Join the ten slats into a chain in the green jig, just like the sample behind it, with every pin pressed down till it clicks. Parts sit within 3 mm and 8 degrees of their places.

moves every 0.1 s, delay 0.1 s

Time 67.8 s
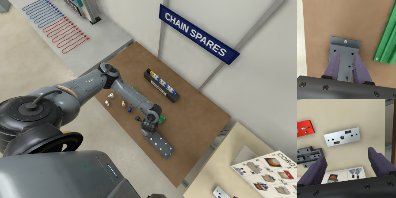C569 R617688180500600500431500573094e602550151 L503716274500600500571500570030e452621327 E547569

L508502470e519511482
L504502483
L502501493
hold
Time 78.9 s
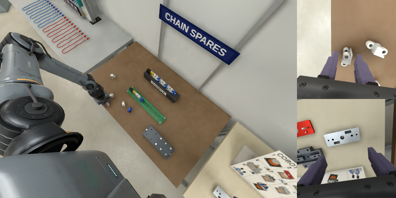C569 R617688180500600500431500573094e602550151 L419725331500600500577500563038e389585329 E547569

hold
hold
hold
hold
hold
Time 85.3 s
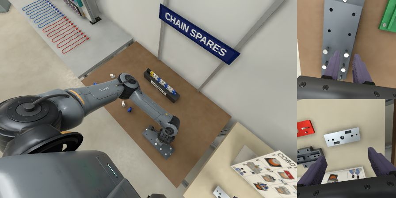C569 R617688180500600500431500573094e602550151 L523717264500600500571500570030e475623314 E547569

hold
L500505501
L500510501
L499511500
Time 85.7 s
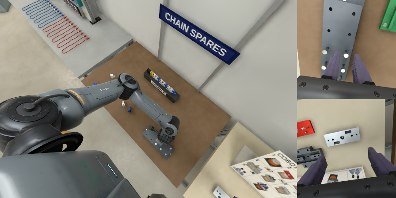C569 R617688180500600500431500573094e602550151 L523719264500600500571500571030e475623314 E547569

L499508499e503500498
Le504498499
hold
L500500500
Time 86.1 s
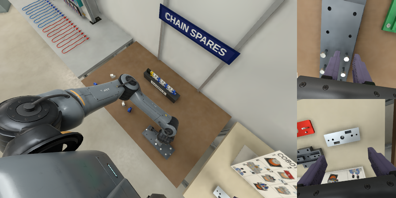C569 R617688180500600500431500573094e602550151 L523721263500600500571500570030e475624313 E547569

L500500500500500500470
hold
hold
hold
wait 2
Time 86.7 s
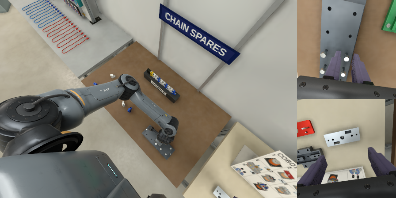C569 R617688180500600500431500573094e602550151 L523721264500600500571500570019e475624313 E547569

hold
hold
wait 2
L500492500
L500482500
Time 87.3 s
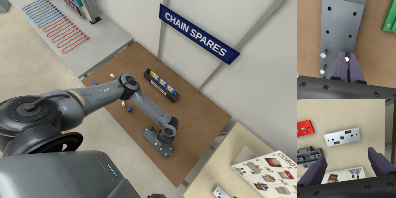C569 R617688180500600500431500573094e602550151 L523721263500600500571500570010e475624313 E547569

L500473502e505488508
L499469505e510478513
L493476515e507472520
L487486527e494475525
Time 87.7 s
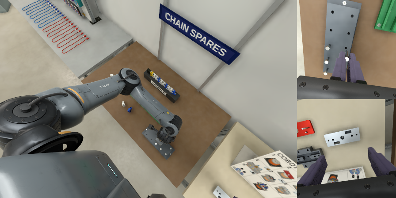C569 R617688180500600500431500573094e602550151 L523709265501600500571500570010e477618318 E547569

L480494541
L475498551
L473500557
L473500558
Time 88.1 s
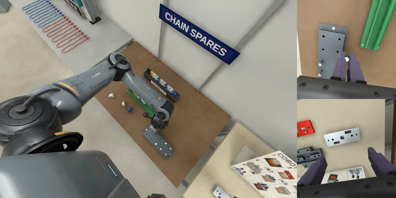C569 R617688180500600500431500573094e602550151 L513707284500600500571500570010e467609330 E547569

L472499559
L472500560
L472501559
L473501558
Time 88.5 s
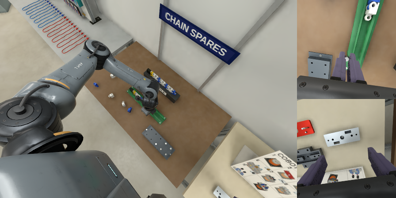C569 R617688180500600500431500573094e602550151 L501707310500600500571500570010e446602339 E547569

L475501553
L478502547
L485503532501500500500
L492502518
